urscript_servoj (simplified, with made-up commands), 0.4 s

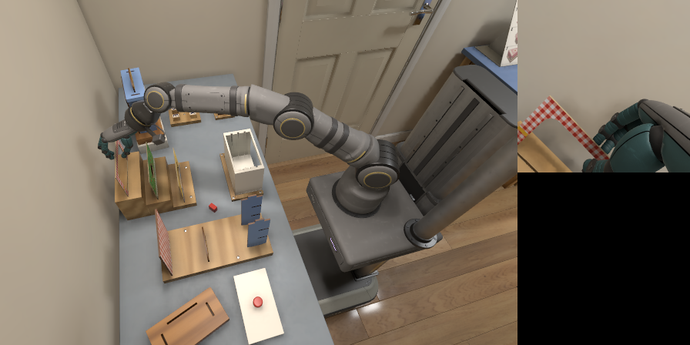R joints 27 56 6 39 24 39 -38, 707 -214 198, 24 0 -97, 97 0 24, 16, tips 13 25 104, 18 54 105, 3 54 105. Torso joints 511. Base. Camera 508 349 810, -20 -55 -81, -96 27 5
servoj([0.4630, 0.9798, 0.0990, 0.6876, 0.4140, 0.6871, -0.6556])
rq_move(203)
set_thumb([0.013, 0.025, 0.104])
set_index([0.018, 0.054, 0.105])
set_middle([0.003, 0.054, 0.105])
set_torso([0.511])
set_base([0.000, 0.000, 0.0000])

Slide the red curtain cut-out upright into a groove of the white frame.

servoj([0.4650, 0.9567, 0.1036, 0.7270, 0.4174, 0.6702, -0.6632])
rq_move(202)
set_index([0.018, 0.054, 0.106])
set_middle([0.004, 0.054, 0.105])
set_base([0.000, 0.000, -0.0001])
